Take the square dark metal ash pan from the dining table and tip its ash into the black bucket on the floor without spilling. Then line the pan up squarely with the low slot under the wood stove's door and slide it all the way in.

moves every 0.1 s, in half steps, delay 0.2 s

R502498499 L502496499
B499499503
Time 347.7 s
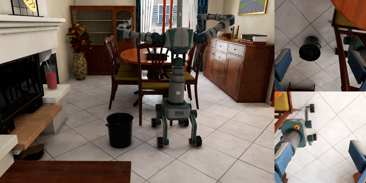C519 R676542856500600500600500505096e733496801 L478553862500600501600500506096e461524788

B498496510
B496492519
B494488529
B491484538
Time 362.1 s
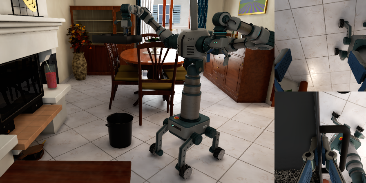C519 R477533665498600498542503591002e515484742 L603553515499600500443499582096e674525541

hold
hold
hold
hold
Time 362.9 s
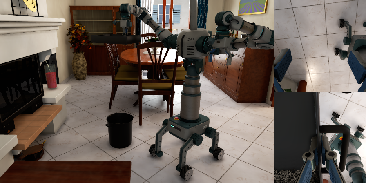C519 R477533662498600497541504591002e512483736 L604553514499600500441500581096e676524539

R499494504494500501500
R501494502495500503500 L501498502
R501500502e500502492 L501504502e493512494
R501512502e500510490 L501516502e490532491
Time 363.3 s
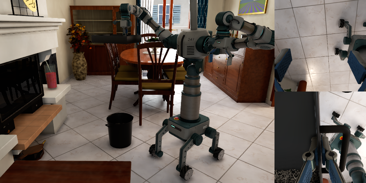C519 R477533662498600497541504591002e512484736 L604553514499600500441500581096e677524539

R500524502494500501500e498524491 L501528502500500498500e486548489
R500534500494500501500e494536492 L500536502e486556489
R500542502e491542496 L500544502e488562489
R501548504e491544496 L501550502e492562492
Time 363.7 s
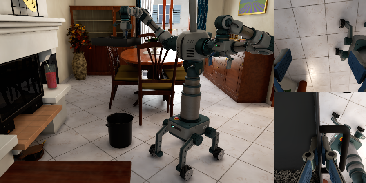C519 R476538661498600497541503591002e512486735 L604558514500600500441500581096e675531538

R501544504494500501500e491544496 L501548504500500500500e492558492
R501538502e489546495 L501542504e490554491
R500534502e488546497 L501538502e490550491
R501534502495500503500e488546497 L501538502e492548492
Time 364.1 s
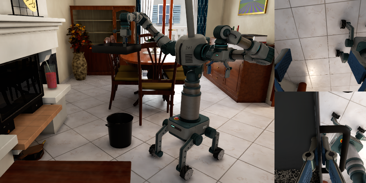C519 R476550661499600498541503591002e511495735 L604570513500600500441500581096e674545536

R501534502e488546497 L501538502e491544494
R501532502e488544497 L501536502e493540494
R501530504e490542500 L501532502e493536494
R503528505e490542498 L501532502502500499500e493534494
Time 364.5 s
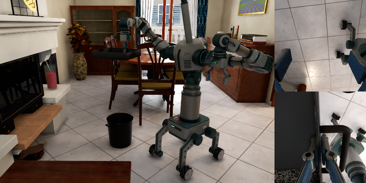C519 R476559661499600498541502591002e510504735 L604579513500600500441500581096e674556535

R503532505e488544497 L500540502e491536494
R500532502e488544497 L496548499503500497500e490538491
R501528502e489542495 L496552499503500495500e484538490
R503528503e490542498 L494556499504500493500e482538488
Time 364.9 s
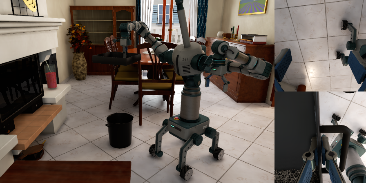C519 R476568661499600498541502591002e509513736 L603588513501600501441500581096e673565535

R503528503e490542498 L495558497506500493500e482536488
R501528502e488542497 L495558497506500493500e482536488
R501526504e490540498 L496554499504500493500e482536488
R501524504e492540498 L496556499504500493500e482536488
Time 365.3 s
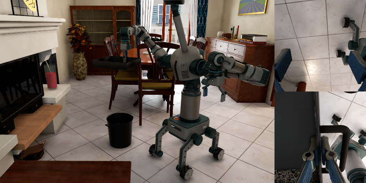C519 R476575661499600498541502591002e508521737 L602601512507600505441500581096e671574533

R503526505e492542498 L496560499506500493500e480538487
R503526503493500502500e492542500 L497558497506500493500e480538487
R503518503e494538499 L498548500506500493500e480536487
R505506505493500504500e499532498 L500530502503500495500e482530490
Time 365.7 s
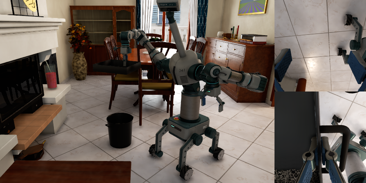C519 R476583661499600498541502591002e507529737 L601615511512599509441500581096e668583531

Re500518498 L500512502e487516493
R503492505
hold
R501496502493500502500
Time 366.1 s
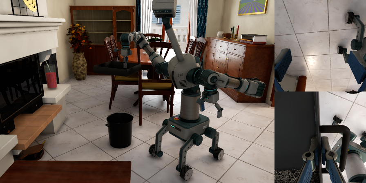C519 R477585661498600497541503591002e507536738 L600621511515598511441500581096e666590529

hold
hold
Re485510494
Re474520496
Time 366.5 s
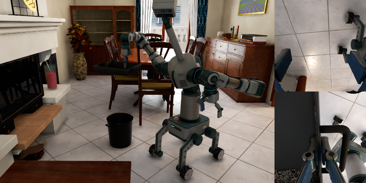C519 R477585662498600497541504591002e508536739 L600621511516598511441500581096e666590529

Re466532498
R499496506493498502500e460542503 L499498504500502502500
R493502513493496502500 L497500505501506502500
R477518527494494501500 L492502508503514503500
R467530542496490501500e490528518 L487506511505522505500
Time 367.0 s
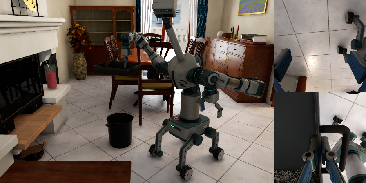C519 R477585662497600497540504591002e504539739 L600621511515598511442500581096e666590529

R456540555498486501500e488538524 L485508513506526510500
R448546564499484504500e483552529 L482510514508530510500
R443550569501482504500e480562530 L480512514508532510500
R440550570501482504500e482558524 L480512516507532512500
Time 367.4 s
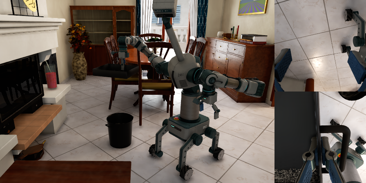C519 R470593670499600498533503594002e502547745 L597623513513598513455494589096e665590529

R442550570503482505500e488556526 L480512516507532514500
R442548570502482507500e487554520 L480510514505532514500
R442546570504480507500e489556520 L480512514505532514500
R442546572504480507500e490552516 L480512514505532514500
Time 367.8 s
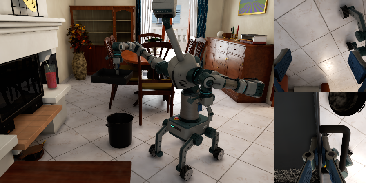C519 R457606685498600503519497598002e499559752 L593627516508598516478486597096e664590528

R442546572504482507500e492550515 L482512514505530514500
R442544572506482508500e495546513 L482512514505530515500
R442544572506480510500e494544509 L480512514504530517500
R444542573508478510500e496542509 L480512514502530517500
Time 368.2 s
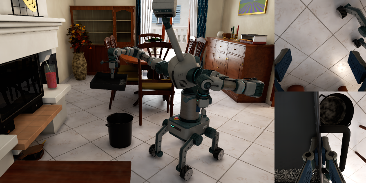C519 R444618700494599510504490599002e498570758 L588630518503598518504482598096e664590528

R443542575508480510500e494544507 L482512514502530517500
R443542575509480513500e498540508 L483512512502530517500
R445542575511478515500e500546508 L481514512502530519500
R445538575511478515500e500554508 L480512514502530519500
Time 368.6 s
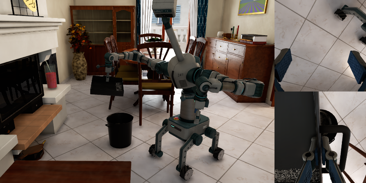C519 R431629716486597518488480597002e498580761 L583633521495598521529482594096e664591528

R449538576511478515500e502578511 L482512514502528519500
R451538577512476519500e511598507 L483512512499528520500e498508500
R460540575513478522500e515600506 L483512512499528520500
R463540567516480520500e521586505 L483516510500526518500
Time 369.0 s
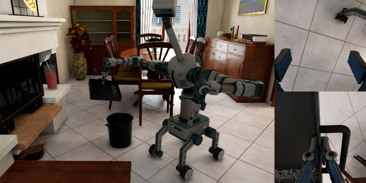C519 R418640732473593527474466590002e500594764 L578636524487596524551486585096e664590528

R468524556515480524500e524566504 L481506510499524520500
R481520555512480526500e533558508 L489506510500520516500
R489522545512480526500e539554509 L494506507499514512500
R498522534512482526500e543552508 L497506503500508508500
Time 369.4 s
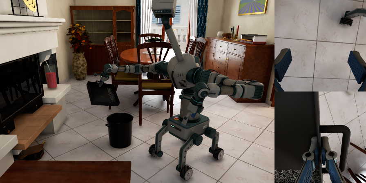C519 R409651747454582533466449579002e506615766 L574639527479594526569495572096e665593528

R510516525512486528500e550550508 L500502502499504504500
R521510517513488530500e554548507
R534502504513490530500e558546506
R548494489512494528500e559544502
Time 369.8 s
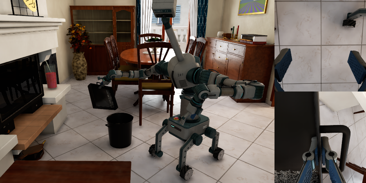C519 R408658756434566536468433567002e518628768 L572641528475593528574500567096e666593529

R557482477511496529500e561544496
R565476470513500530500e562544492
R569478467513502530500e561546486
R570480465513502532500e564546480
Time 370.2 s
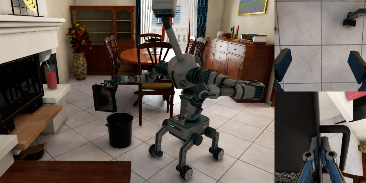C519 R417659755419544539483419556002e533638769 L572640528475593527574500567096e665593529

R572482466513500532500e566546475
R574478464513500532500e566542473
R576480465513502532500
R576482465515502532500
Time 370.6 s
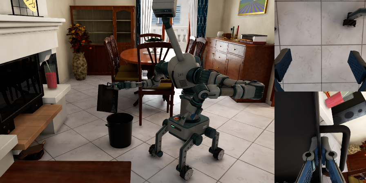C519 R432656747412518544504411545002e548649765 L572641528475593527574500567096e665593529

R574488464515502532500e561528467
R574492464514502534500e554522470
R576498465514502534500e551520469
R574504464514504534500e544518471
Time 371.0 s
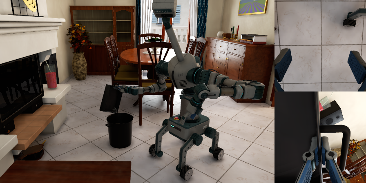C519 R449653739411492545526410534002e564656758 L572641528475593528574500567096e665593529

R572508466516504535500e533516473
R574516466516502535500
R571522468515502532500
R569526467514504534500
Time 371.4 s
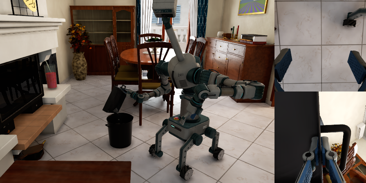C519 R465655730417465544548415523002e575659752 L573641528475593528574500567096e665593529

R569530467516504535500
R567536469516502535500
R562538472514502534500
R557540475513502532500
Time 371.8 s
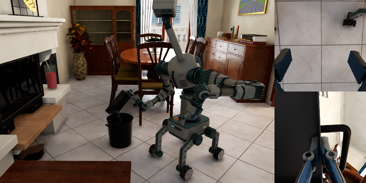C519 R481661722429441539567427513002e578663746 L573641528475593528574500567096e665593529

R546536480512502528500
R536530486510502525500
R525522491507502520500
R515512497503502513500
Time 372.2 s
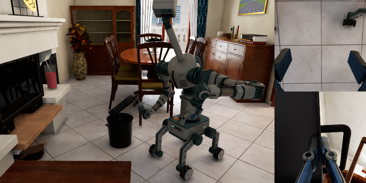C519 R493671716443424532581442506002e577667739 L573641528475593528574500567096e665593529

R508502502502502509500
hold
hold
hold
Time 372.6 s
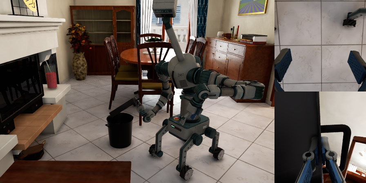C519 R497675714449419529585448503002e575670736 L573641528475593528574500567096e665593529

hold
hold
L501492502
hold
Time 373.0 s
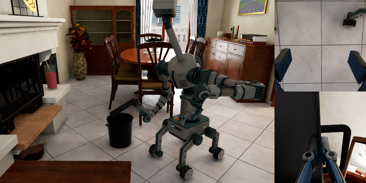C519 R497675714449419529585448503002e575670736 L573641528475593528574500567096e665593529

hold
hold
R493484504498500501500
R484470508495500497500
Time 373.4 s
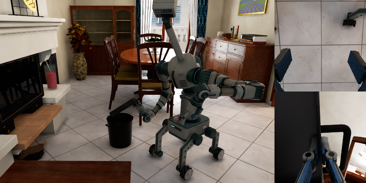C519 R497675714449419529585448503002e575670736 L573640528475593528574500567096e665593529

R469452517490500489500
R455438524488498483500
R444430530487498478500
R437426532485498476500
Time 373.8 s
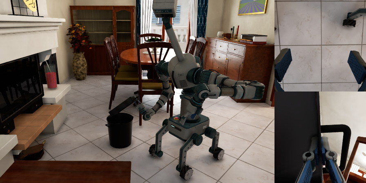C519 R493670716444424533581442505002e577667739 L573640528475593528574500567096e665593529

R434430534484500473500
R436438534483504475500
R436446536483508477500
R436452536483512477500
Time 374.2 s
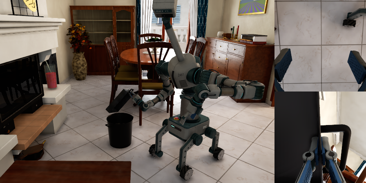C519 R480656723428443540566426512002e579662747 L573640528475593528574500567096e665593529

R438458535483516477500 L502496500
R440462535482516479500e448528477
R441466533482516481500
R443472532479518483500
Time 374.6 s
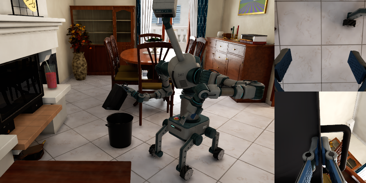C519 R464647731423469555547414517002e572666743 L573640528475593528574500567096e665593529

R448482529477518482500
R452490528477520482500
R456496529477520482500
R459500525477520484500
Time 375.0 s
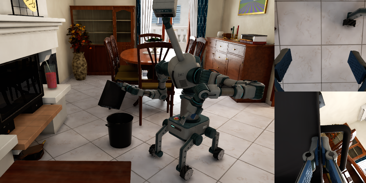C519 R453643737427488567536410523002e560671738 L573640528475593528574500567096e665593529

R464504522477520486500
R468508521475520486500
R471508520473520485500
R473502518474520488500
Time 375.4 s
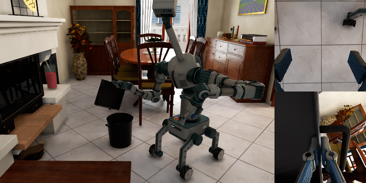C519 R444644743439511578527409533002e543674729 L573640528475593528574500567096e665593529

R476502515474520490500
R478504513473522492500
R481508512471522491500
R485510511471522491500
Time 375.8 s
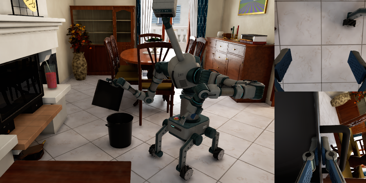C519 R438647746455533583522414546002e526673720 L573640528475593528574500567096e665593529

R487510509473522494500
R489510510472524495500e448480440
R492512508470524497500e449478420
R493514502470524497500e450472416
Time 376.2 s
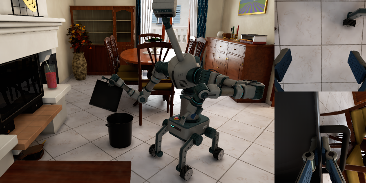C519 R434650749473552581525422558002e513668712 L573640528475593528574500567096e666593529

R498512501472524497500e451464420
R500514502471524499500e455460430
R502518499471524501500e462460446
R507520496470526503500e465458450
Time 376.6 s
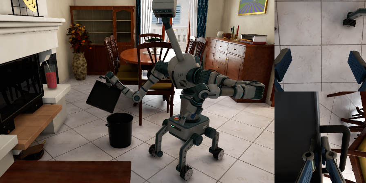C519 R432655750491568573534433566002e501661696 L573640528475593527574500567096e666593529

R512520495470526503500e468460453
R514522491472526506500e475462459
R517526490472526506500e482468465
R521526489471526508500e484468465
